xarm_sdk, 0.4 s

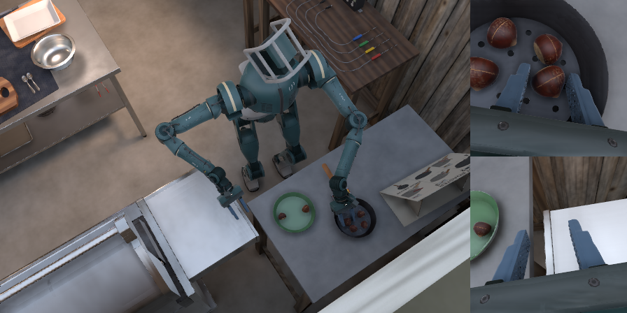R 513 -352 1018, 79 20 -58, 25 -97 -1, 46. L 709 93 923, 66 3 -75, 5 -100 0, 44. Base. Camera 1058 -484 2849, -40 10 -91, 37 93 -6
right.set_servo_cartesian([513.1, -352.0, 1017.7, -179.3, -54.5, 13.7])
right.set_gripper_position(357)
left.set_servo_cartesian([708.9, 92.6, 923.0, 179.7, -41.7, 3.1])
left.set_gripper_position(338)
base.move(0.0, 0.0, 0.0)

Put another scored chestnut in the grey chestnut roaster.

left.set_servo_cartesian([697.3, 70.6, 983.2, 179.0, -42.0, -1.6])
left.set_gripper_position(361)
base.move(-0.1, 0.0, 0.0)
